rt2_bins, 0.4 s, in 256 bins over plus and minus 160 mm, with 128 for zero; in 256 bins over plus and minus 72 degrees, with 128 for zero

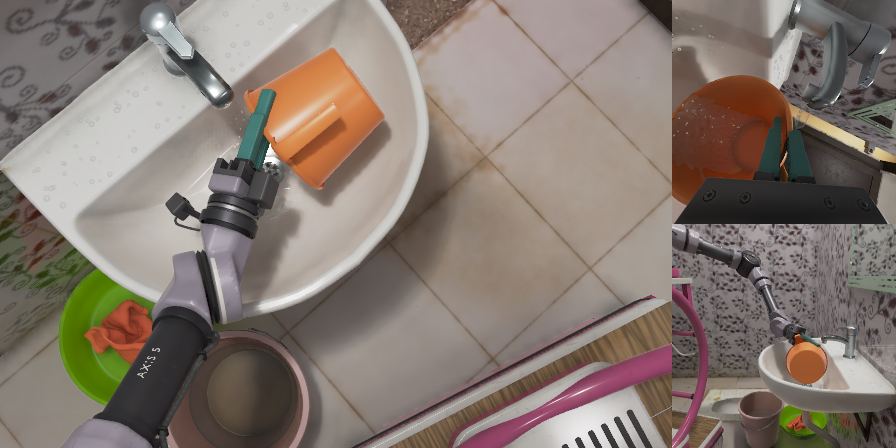R 210 -780 752, -66 -74 -14, 17 -33 93, 7. Camera 257 -504 1547, -7 -13 -99, -90 45 0

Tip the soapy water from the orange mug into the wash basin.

0 128 143 132 111 108 114 254
